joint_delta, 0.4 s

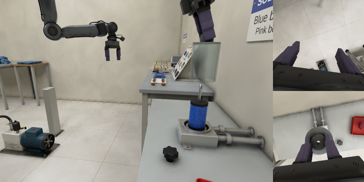R joints 35 78 -49 99 -64 -27 -44, 454 -535 331, 28 -20 -94, -57 -82 0, 34. L joints -4 -1 -4 105 11 -101 108, 409 220 220, 1 -5 -100, -90 -43 1, 94. Torso joints 685. Base. Camera 67 -870 297, 42 87 -27, 90 -43 0

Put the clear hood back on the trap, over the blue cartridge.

R478485486479544489478466
